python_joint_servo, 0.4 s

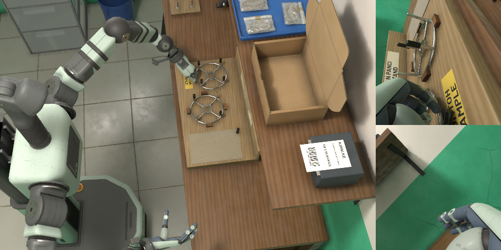R joints 130 95 24 133 -22 10 -12, 476 -231 247, 45 89 9, 89 -44 -11, 81, tips 13 -10 103, 18 89 104, 3 90 105, -11 90 102. L joints 120 37 -26 80 -47 -12 -88, 533 451 37, 33 22 -92, -56 83 0, 10, tips 15 -23 91, 14 -56 92, 6 -36 62, -8 -34 56. Torso joints 694. Base. Camera 525 -617 1634, -1 46 -89, 100 -4 -3
right.servo_j([2.275, 1.658, 0.415, 2.324, -0.380, 0.171, -0.212])
right.gripper.move(0.081)
right.move_thumb(0.013, -0.010, 0.103)
right.move_index(0.018, 0.089, 0.104)
right.move_middle(0.003, 0.090, 0.105)
right.move_ring(-0.011, 0.090, 0.102)
left.servo_j([2.099, 0.648, -0.448, 1.393, -0.822, -0.203, -1.529])
left.gripper.move(0.010)
left.move_thumb(0.015, -0.023, 0.091)
left.move_index(0.014, -0.056, 0.092)
left.move_middle(0.006, -0.036, 0.062)
left.move_ring(-0.008, -0.034, 0.056)
torso.move(0.694)
base.move(0.000, 0.000, 0.000)

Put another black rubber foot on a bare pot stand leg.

right.servo_j([2.275, 1.656, 0.415, 2.324, -0.381, 0.172, -0.212])
left.servo_j([2.061, 0.658, -0.427, 1.375, -0.824, -0.190, -1.536])
left.move_index(0.014, -0.055, 0.092)
left.move_middle(0.006, -0.036, 0.063)
left.move_ring(-0.008, -0.034, 0.055)
